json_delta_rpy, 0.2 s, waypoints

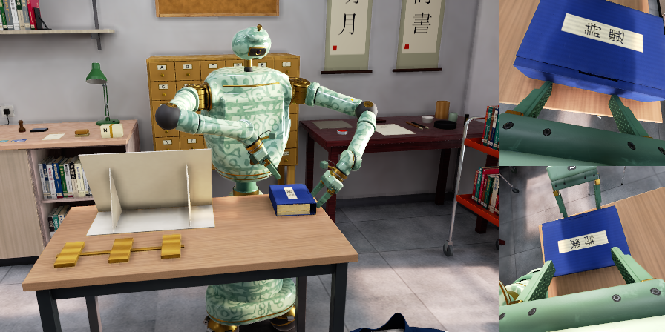R 352 4 146, 13 57 -81, 97 -25 -2, 91. L 404 157 25, -17 -62 -76, -97 25 1, 91. Base. Camera 1808 -616 672, -90 32 -30, 34 94 -1

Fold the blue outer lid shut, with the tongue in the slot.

{"right": {"position": {"x": 0.0, "y": 0.1, "z": 0.0}, "rotation": {"roll": -0.1, "pitch": 0.1, "yaw": 0.0}}, "left": {"position": {"x": 4.1, "y": 14.0, "z": 15.5}, "rotation": {"roll": -0.1, "pitch": 0.0, "yaw": 0.0}}, "base": {"forward": 0.1, "left": -0.1, "turn_left": 0.0}}
